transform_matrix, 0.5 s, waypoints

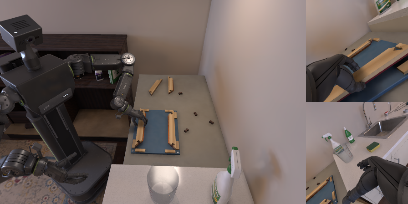R 544 -184 234, 16 88 -44, 92 -29 -25, 81, tips 13 -10 103, 18 89 104, 3 90 105, -11 90 102, -24 88 86. L 505 244 34, 25 -1 -97, -82 -53 -21, 33, tips 12 -17 104, 19 -61 105, 6 -64 105, -8 -36 47, -18 -35 43. Base. Camera 988 -322 881, -42 62 -66, 83 56 -1
right matrix: 0.349 0.923 0.163 0.544 0.364 -0.294 0.884 -0.184 0.864 -0.249 -0.438 0.234; gripper: 0.081; thumb: 0.013 -0.010 0.103; index: 0.018 0.089 0.104; middle: 0.003 0.090 0.105; ring: -0.011 0.090 0.102; little: -0.024 0.088 0.086
left matrix: 0.510 -0.823 0.249 0.505 -0.849 -0.529 -0.008 0.244 0.138 -0.207 -0.968 0.034; gripper: 0.033; thumb: 0.012 -0.017 0.104; index: 0.019 -0.061 0.105; middle: 0.006 -0.064 0.105; ring: -0.008 -0.036 0.047; little: -0.018 -0.035 0.043
base: 0.000 0.000 0.000

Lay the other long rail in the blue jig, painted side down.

right matrix: 0.350 0.923 0.163 0.544 0.364 -0.294 0.884 -0.184 0.863 -0.250 -0.438 0.234
left matrix: 0.510 -0.824 0.249 0.502 -0.849 -0.528 -0.009 0.243 0.138 -0.207 -0.969 0.017; gripper: 0.018; thumb: 0.014 -0.036 0.100; index: 0.019 -0.054 0.103; middle: 0.005 -0.052 0.101; ring: -0.009 -0.035 0.047; little: -0.018 -0.034 0.044
